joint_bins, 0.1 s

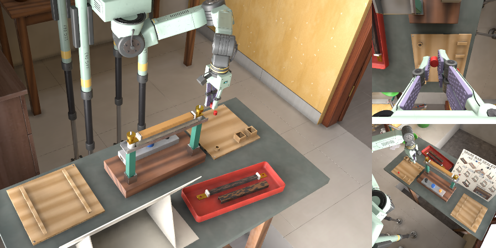R joints -77 106 74 112 69 99 49, 634 130 200, 0 0 -100, -100 -3 0, 14. Torso joints 621. Base. Camera 1525 -690 1166, -58 46 -67, 55 83 10

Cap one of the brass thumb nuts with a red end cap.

136 134 124 118 122 133 127 20 128 128 128 128
